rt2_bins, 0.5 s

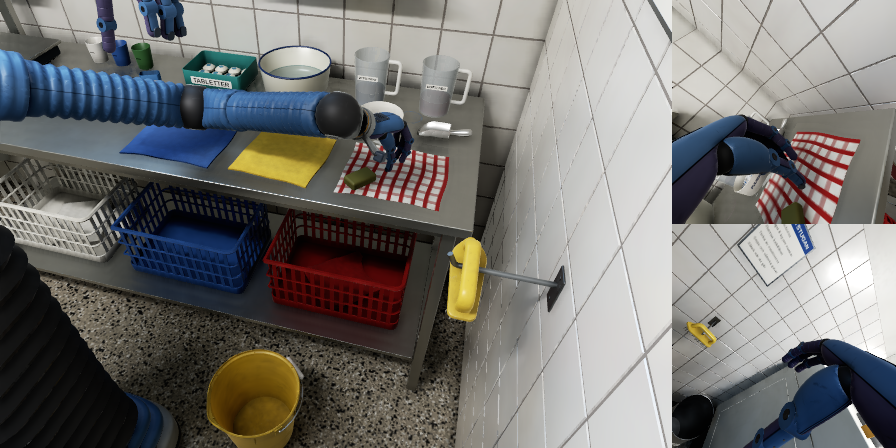R 538 186 1379, 29 -27 -92, 90 -25 36, 116, tips 15 -27 139, 23 111 142, 6 111 142, -11 112 137. L 816 572 970, 16 24 -96, -51 -81 -29, 20, tips 15 -24 144, 23 -60 142, 6 -59 142, -10 -60 138. Camera 913 -290 1611, -19 69 -70, 96 26 0

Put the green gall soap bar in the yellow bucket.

0 128 128 128 128 128 128 0 128 128 128 128 128 128 128 128 128 128 128 128 117 135 129 106 149 33 121 128 142 127 128 114 128 128 114 128 128 113 128
